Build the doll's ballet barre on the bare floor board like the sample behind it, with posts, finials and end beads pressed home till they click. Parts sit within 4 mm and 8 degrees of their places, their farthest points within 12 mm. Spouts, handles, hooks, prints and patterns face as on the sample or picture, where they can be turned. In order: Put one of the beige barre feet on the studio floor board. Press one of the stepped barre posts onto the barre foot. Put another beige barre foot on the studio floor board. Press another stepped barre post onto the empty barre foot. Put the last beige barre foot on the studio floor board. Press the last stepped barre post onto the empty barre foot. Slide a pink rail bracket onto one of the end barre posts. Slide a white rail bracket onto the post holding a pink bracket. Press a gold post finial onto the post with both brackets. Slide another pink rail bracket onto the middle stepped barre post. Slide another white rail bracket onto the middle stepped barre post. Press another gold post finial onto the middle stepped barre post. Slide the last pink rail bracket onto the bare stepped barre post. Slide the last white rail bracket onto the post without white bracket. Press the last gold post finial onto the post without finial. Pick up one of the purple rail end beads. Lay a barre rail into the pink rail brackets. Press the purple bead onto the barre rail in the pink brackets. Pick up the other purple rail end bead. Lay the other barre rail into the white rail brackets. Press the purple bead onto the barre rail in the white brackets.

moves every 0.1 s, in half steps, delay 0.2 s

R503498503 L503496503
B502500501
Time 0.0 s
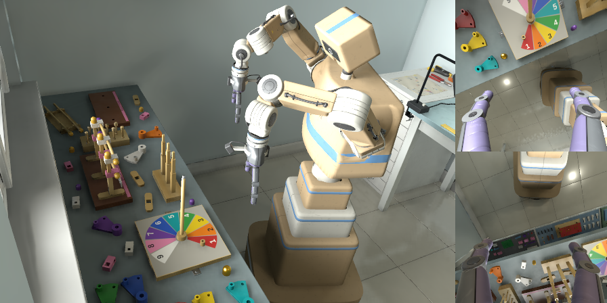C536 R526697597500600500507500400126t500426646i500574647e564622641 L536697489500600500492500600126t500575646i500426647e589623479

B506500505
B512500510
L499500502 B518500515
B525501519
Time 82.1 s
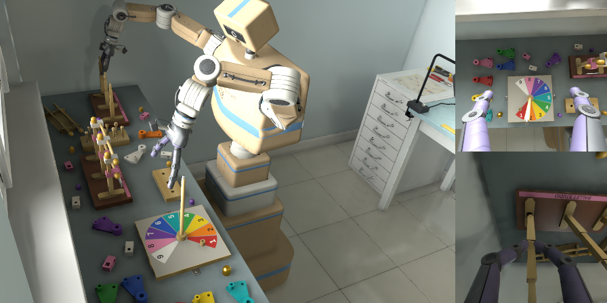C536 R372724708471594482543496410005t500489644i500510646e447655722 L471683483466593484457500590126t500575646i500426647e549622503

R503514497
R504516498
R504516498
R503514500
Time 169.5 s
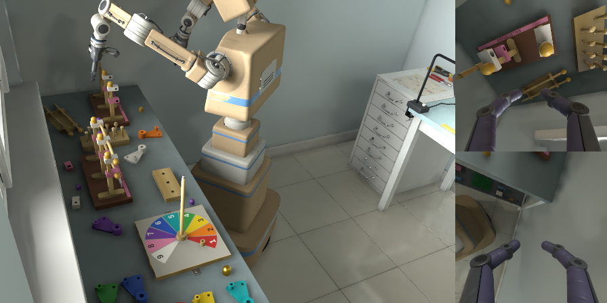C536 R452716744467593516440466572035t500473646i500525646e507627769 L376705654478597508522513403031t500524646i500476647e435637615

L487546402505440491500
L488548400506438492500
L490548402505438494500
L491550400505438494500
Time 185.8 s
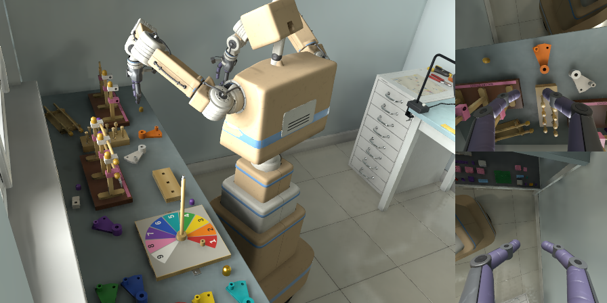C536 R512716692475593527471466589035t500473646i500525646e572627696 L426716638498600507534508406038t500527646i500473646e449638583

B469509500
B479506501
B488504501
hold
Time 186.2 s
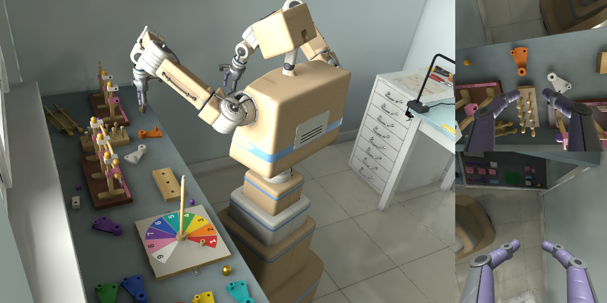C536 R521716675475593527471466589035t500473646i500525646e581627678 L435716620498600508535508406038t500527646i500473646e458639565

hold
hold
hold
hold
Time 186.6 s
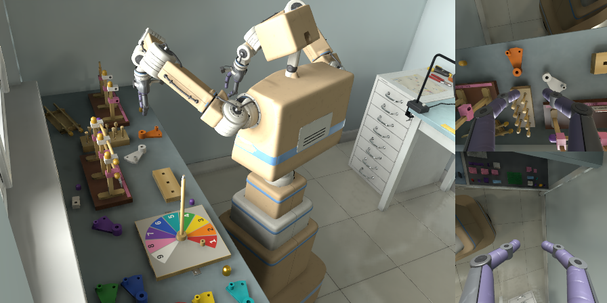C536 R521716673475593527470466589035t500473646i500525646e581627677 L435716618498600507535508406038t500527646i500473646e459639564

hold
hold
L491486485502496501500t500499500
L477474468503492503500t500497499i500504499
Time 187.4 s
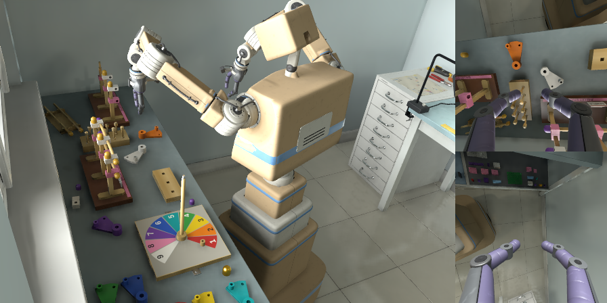C536 R521716673475593527470466589035t500473646i500525646e581627677 L430712613496599510540510409034t500526645i500475646e457637557

L428466426509474505500
L428466421512474504500i500498500
L430472415513470506500e496500445
L432480409511466506500
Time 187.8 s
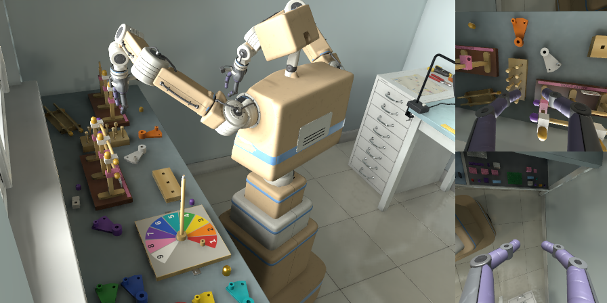C536 R521716673475593527470466589035t500473646i500525646e582627677 L412704597491598517556519419036t500527646i500475647e455637543

L438490408509466505500
L442500406509464505500
L451512406507462503500
L461522406506460499500
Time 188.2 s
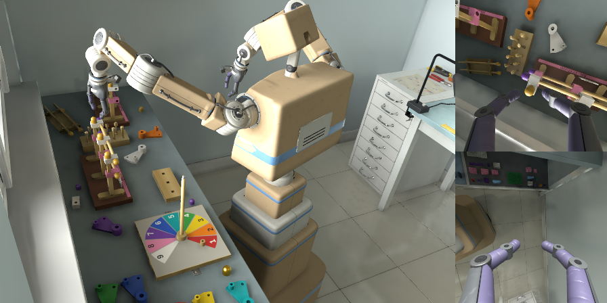C536 R521716673475593527470466589035t500473646i500525646e582627677 L399701580485596523571527435036t500527646i500474646e454638533

L475538413502460494500
L489552419499458492500
L502564427498458490500
L513574433496456486500
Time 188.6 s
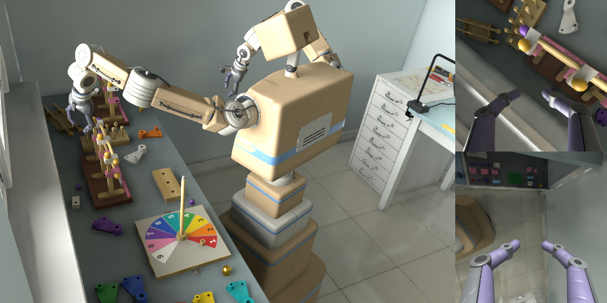C536 R521716673475593527470466589035t500473646i500525646e582627677 L389707560479595522587528459037t500527646i500474646e453644523

L521578440494458485500e496534479
L524582442491458485500e497532485
L524580442490460490500
L521574442489464491500
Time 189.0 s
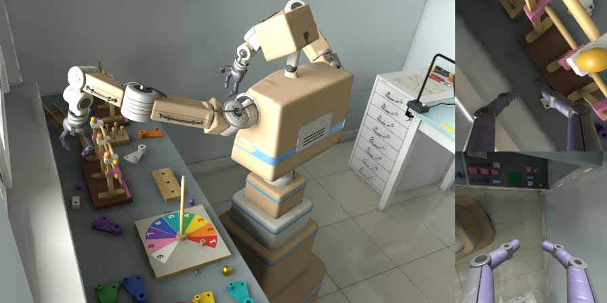C536 R521716673475593527470466589035t500473646i500525646e582627677 L390723545483598513598518488037t500527646i500474646e452652516

L515564440491466495500
L509554438490470500500
L502538440493474502500
L499522450495480503500
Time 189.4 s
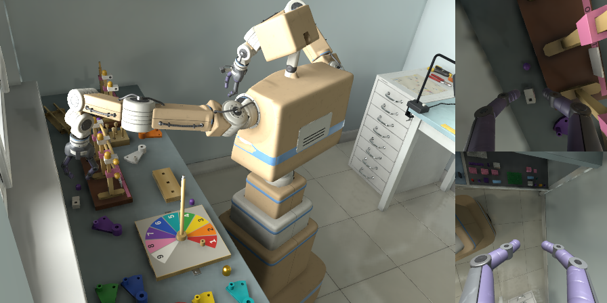C536 R521716673475593527470466589035t500473646i500525646e582627677 L394739532488599502598512515037t500527646i500474646e451659512

L500508472497490503500
hold
hold
hold
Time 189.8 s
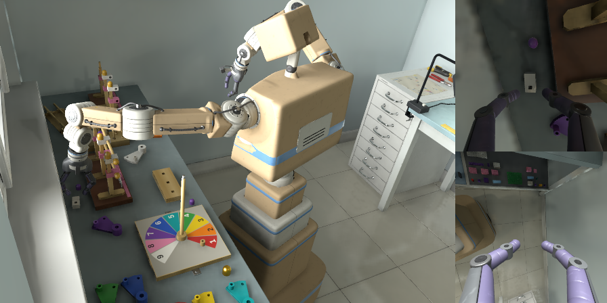C536 R521716673475593527470466589035t500473646i500525646e582627677 L393746522487599496595514528037t500527646i500474646e452663509

hold
L501512498e494516508
L501530496e494524511
L499538494e493524512
L497534497t500493500i500506500
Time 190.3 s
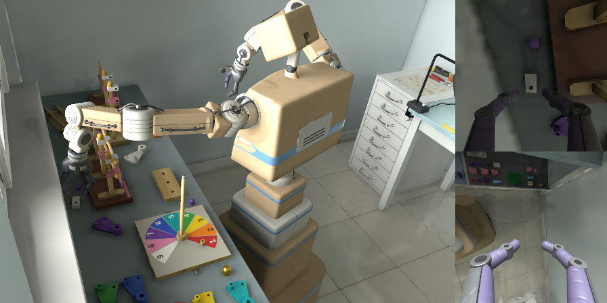C536 R521716673475593527470466589035t500473646i500525646e582627677 L393748522487599496595514528037t500527646i500474646e452665509

L498528499t500496499i500504499
L501518498t500485495i500521493
L503508500t500495500i500504500
Li500502501
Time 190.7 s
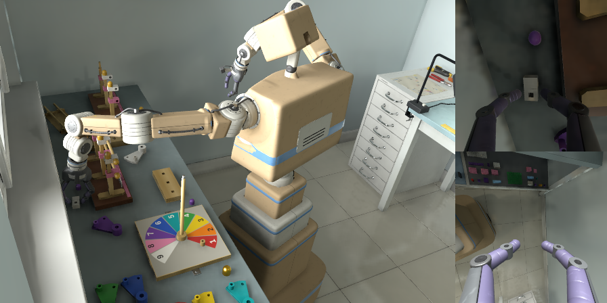C536 R521716673475593527470466589035t500473646i500525646e582627677 L392755521487599496595514528029t500522646i500477646e451668511

Lt500491497i500514496
Lt500478489i500534482
Lt500470482i500544470
L504494498t500472484i500541473
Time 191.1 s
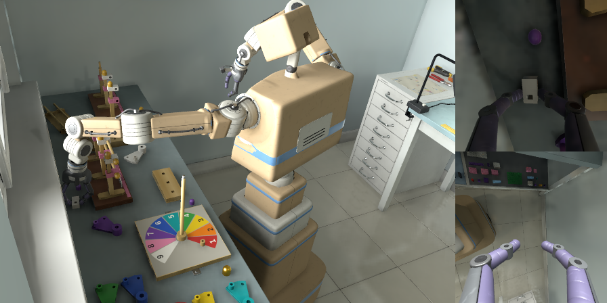C536 R521716673475593527470466589035t500473646i500525646e582627677 L392757521487599496595514528020t500518645i500482646e451669511

L506482499t500471484i500542474
L506468505500502500500t500470483i500543472
L509450520500508500500i500544472
L512438536501514498500
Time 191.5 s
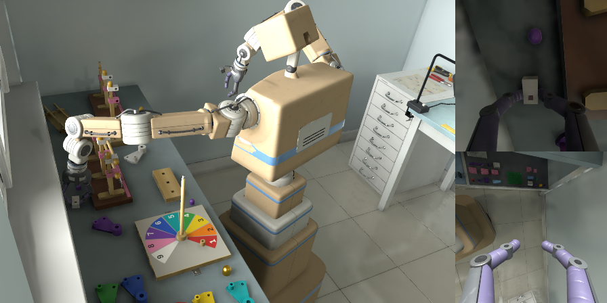C536 R521716673475593527470466589035t500473646i500525646e582627677 L392756521487599496595514528017t500516645i500483645e451668511

L512428549506522499500
L509420556509528502500
L502414558508532506500
L496412556508536509500
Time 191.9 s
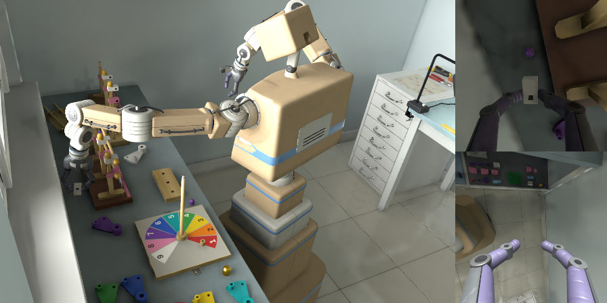C536 R521716673475593527470466589035t500473646i500525646e582627677 L393744528486599499597513519017t500516645i500483645e452664510

L490408556508540512500
L489404561507544516500
L493406566505544519500i500543473
L498410568503546518500
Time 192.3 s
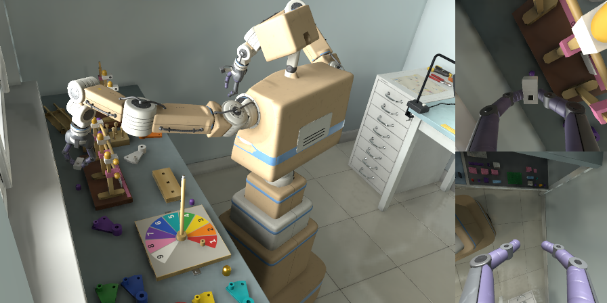C536 R521716673475593527470466589035t500473646i500525646e582627677 L391723542480597512597521489017t500516645i500483645e452655511

L509420574499546517500
L520430580497544516500
L530438586497544513500e505456532
L540448590494544511500e509452536
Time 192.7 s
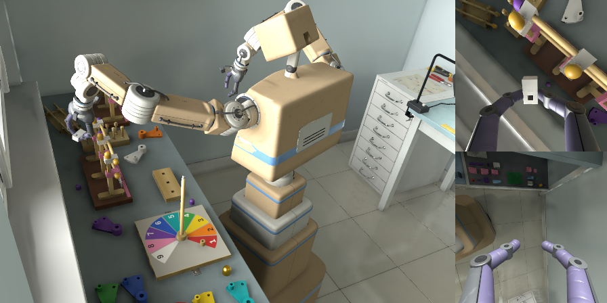C536 R521716673475593527470466589035t500473646i500525646e582627677 L391707556473594520587532462017t500516645i500483645e453649514

L552456594492542509500e510454539
L559464595492540509500e507464542
L560472588494538508500e506472541
L561478583495534506500
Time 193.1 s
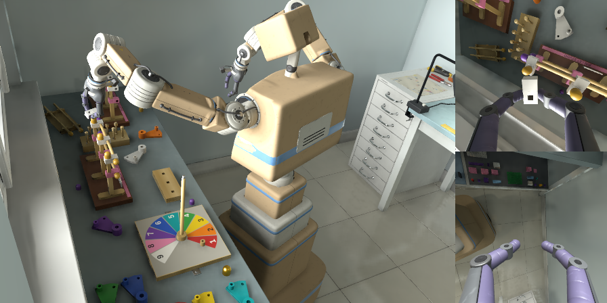C536 R521716673475593527470466589035t500473646i500525646e582627677 L400695578472593525564537433017t500516645i500483645e456637523

L559484574493530505500
L555490565493526505500e510474542
L547492553496520505500e512476533
L537492540497514503500e507486526
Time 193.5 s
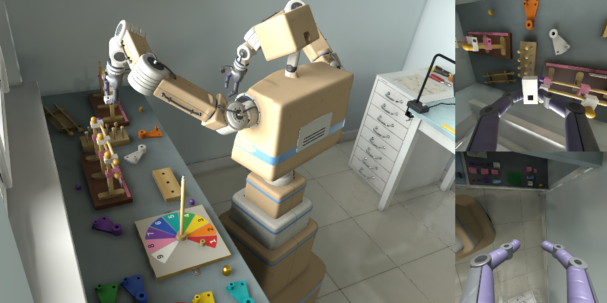C536 R521716673475593527470466589035t500473646i500525646e582627677 L411692593474593526546536419017t500516645i500483645e457633529

L522494523499508502500e503494518
L508496506500504500500
L503498500
hold
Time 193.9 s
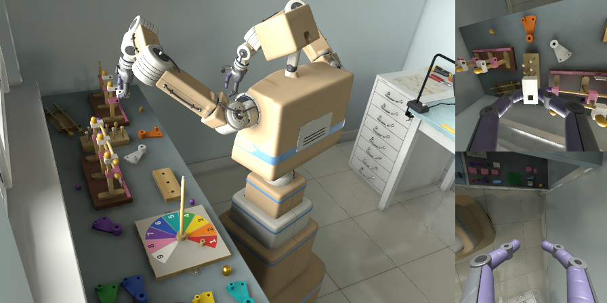C536 R521716673475593527470466589035t500473646i500525646e581627677 L418691602474593526535535413017t500516645i500483645e459629535

hold
B502499500
B506498500
B511497500
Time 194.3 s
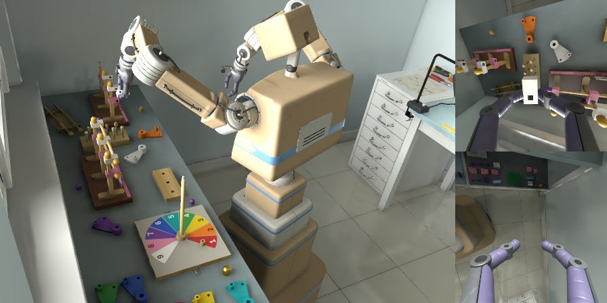C536 R521716673475593527470466589035t500473646i500525646e581627677 L418691602474593527535535413017t500516645i500483645e459629535

B516495500
B520494500
B524493500
B528491500
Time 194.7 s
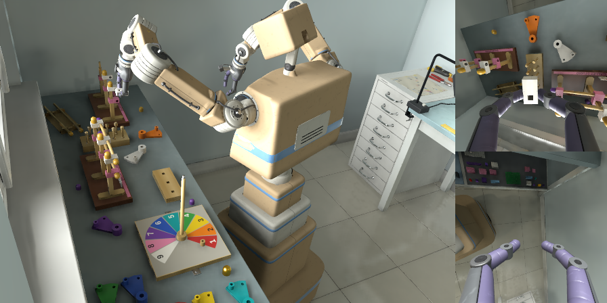C536 R519716678475593527470466589035t500473646i500525646e578627683 L416691607474593527535535413017t500516645i500483645e456630541

B531490500
B535489500
B538488500
B541487500
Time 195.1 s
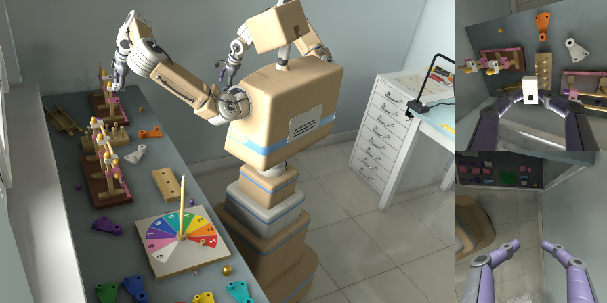C536 R514716688475593527470466589035t500473646i500525646e574627692 L411691617474593527535535413017t500516645i500483645e451630550

B543487499
B544487499
B545486500
B547485500
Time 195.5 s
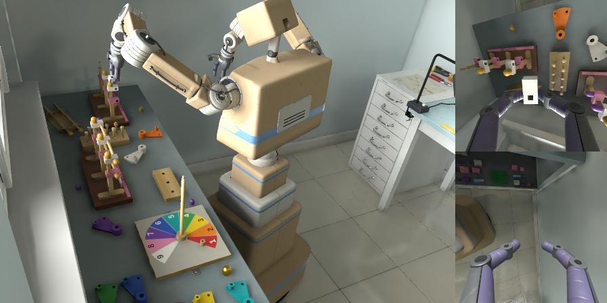C536 R505716706475593527471466589035t500473646i500525646e564627712 L402691636474593527535535413017t500516645i500483645e441630570

B548485500
B546486500
B547486500
B545486500
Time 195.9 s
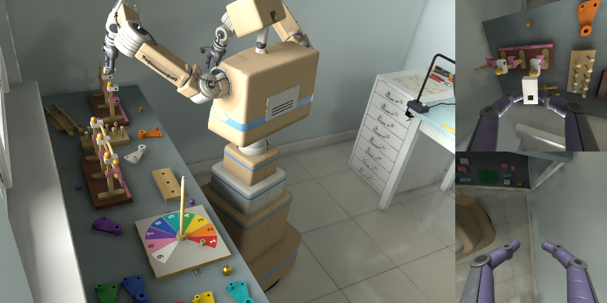C536 R496716725475593527471466589035t500473646i500525646e555627731 L393691655474593527535535413017t500516645i500483645e432630589

L504496498 B544486500
B542487499
B539488499
B537488500
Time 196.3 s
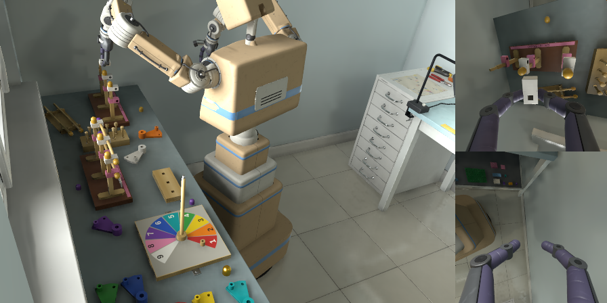C536 R487716743475593527471466589035t500473646i500525646e546627749 L384691673474593527535535413017t500516645i500483645e423630607

B534489500
B530491500
B526492500
B523493500
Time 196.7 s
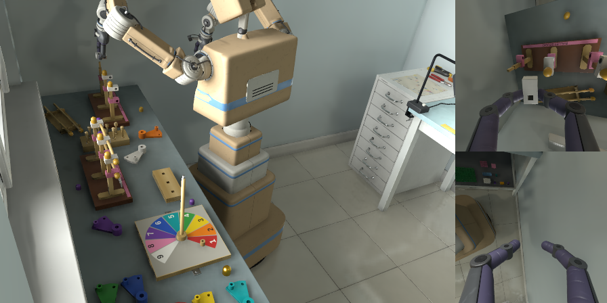C536 R481716756475593527471466589035t500473646i500525646e541627760 L378691686474593527535535413017t500516645i500483645e418630618

B518494500
B514496500
B509497500
B505499500
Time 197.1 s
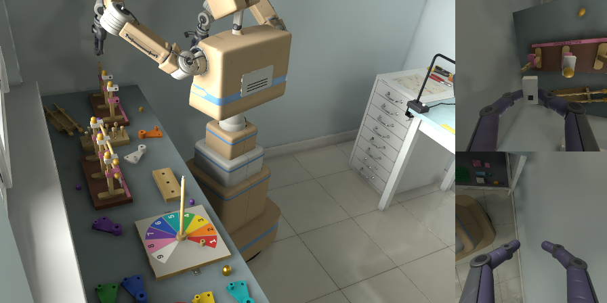C536 R476716766475593527471466589035t500473646i500525646e537627769 L373691695475593527535535413017t500516645i500483645e413630627

hold
hold
hold
hold
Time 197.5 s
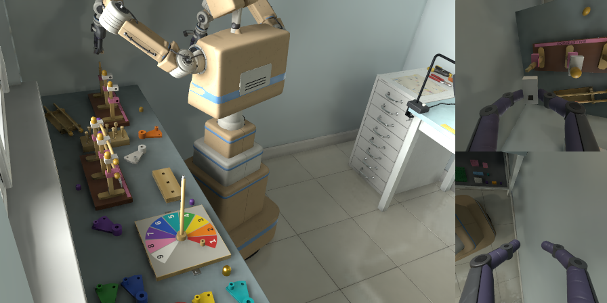C536 R475716768475593527471466589035t500473646i500525646e535627772 L372691697474593527535535413017t500516645i500483645e412630629

L503508513497500495500
L501522524492500488500
L499538536485498480500t500471484i500543472
L499546543482498475500
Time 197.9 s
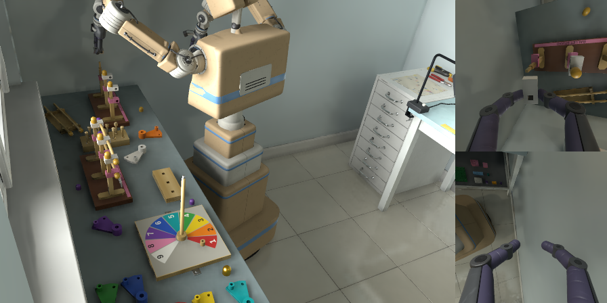C536 R475716768475593527471466589035t500473646i500525646e535627772 L372692698476593526535534413017t500516645i500483645e412630631

L501540540486498479500
L502526530490498487500
L503510513495500493500
L505500504498500499500
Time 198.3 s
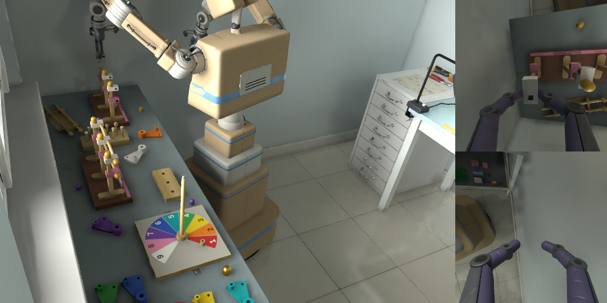C536 R475716768475593527471466589035t500473646i500525646e535627772 L372702707492599514541516410017t500516645i500483645e414634657

hold
hold
L501506498497500497500
L503512500495500493500
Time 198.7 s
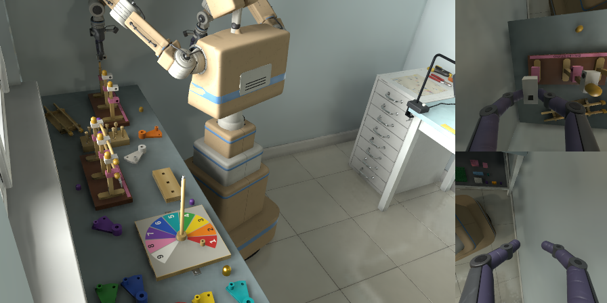C536 R475716768475593527471466589035t500473646i500525646e535627772 L372703708494599512541514410017t500516645i500483645e415635660

L503508503
L504502501498500499500
hold
hold
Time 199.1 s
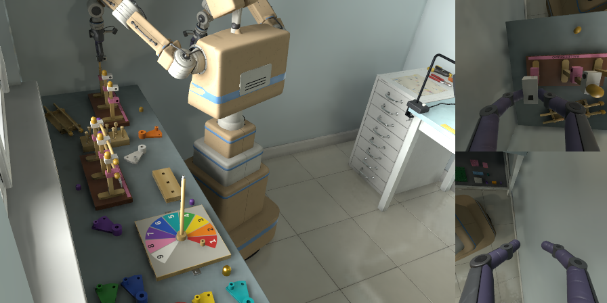C536 R475716768475593527471466589035t500473646i500525646e535627772 L371705709497599510541510409017t500516645i500483645e416637665

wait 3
L505498497
L507498495
hold
L507498498
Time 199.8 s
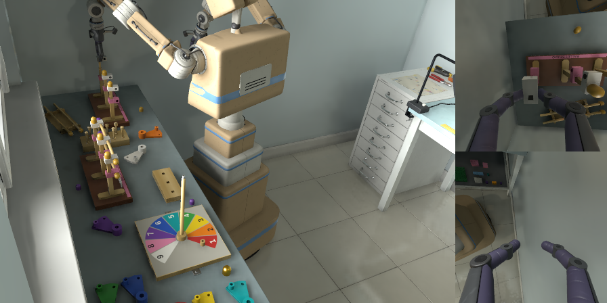C536 R475716768475593527471466589035t500473646i500525646e535627772 L371705708497599510541510409017t500516645i500483645e416637665

hold
hold
L505506497497502500500
L505512497
L506518499
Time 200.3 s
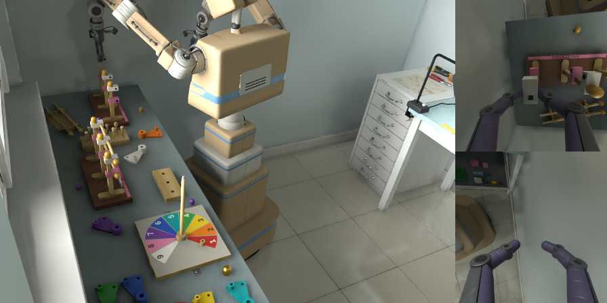C536 R475716768475593527471466589035t500473646i500525646e535627772 L372705708497599510541510409017t500516645i500483645e416637665

L504522498
L505526497
L505524497
L505520497
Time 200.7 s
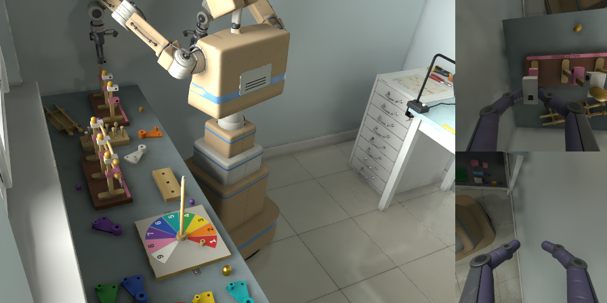C536 R475716768475593527471466589035t500473646i500525646e535627772 L372709708497600508541509409017t500516645i500483645e415639664

L507514498
L507506498
hold
hold
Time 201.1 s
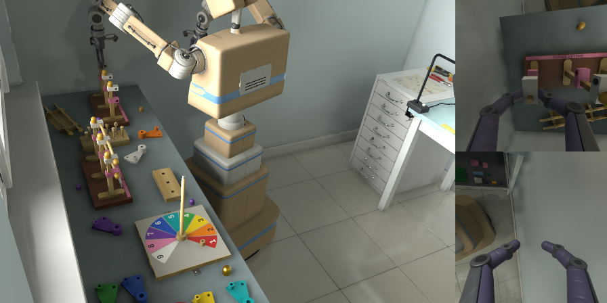C536 R475716768475593527471466589035t500473646i500525646e535627772 L372714708497600509540509409017t500516645i500483645e413641662

Lt500477489i500535481
L504496498t500492497i500513496
Lt500501500i500499500
L507496498t500503500i500497500
L511486499t500505500i500496500
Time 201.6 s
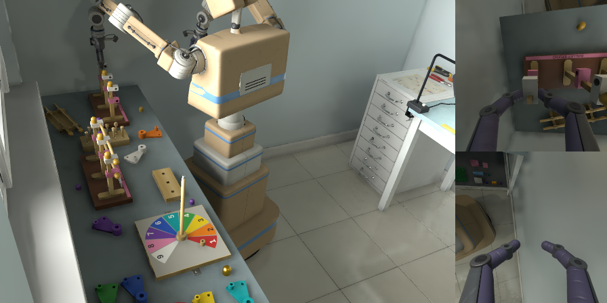C536 R475716768475593527471466589035t500473646i500525646e535627772 L371714708497600509540509409019t500517645i500482645e413641662

L517472501t500507500i500494500
L524458502499504502500t500507501i500494501
L533454501497512503500t500502501i500498501e520466498
L543464494496530505500
